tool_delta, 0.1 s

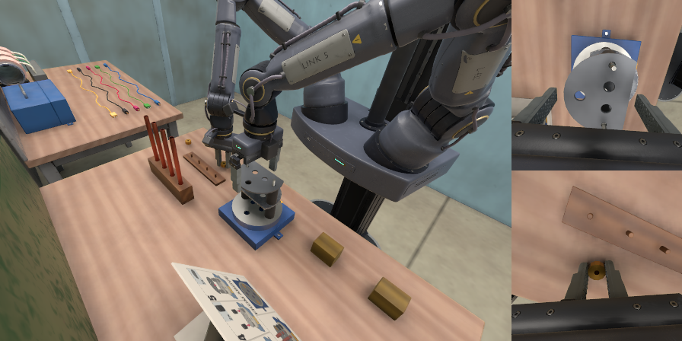R -87 534 675, 0 100 0, -95 0 31, 23. L 20 381 439, 0 100 0, 73 0 69, 110. Base. Camera 552, 3 64 77, 100 -5 0

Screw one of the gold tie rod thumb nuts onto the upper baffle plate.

R501499464500500482478 L489500466500500495500 B500500500
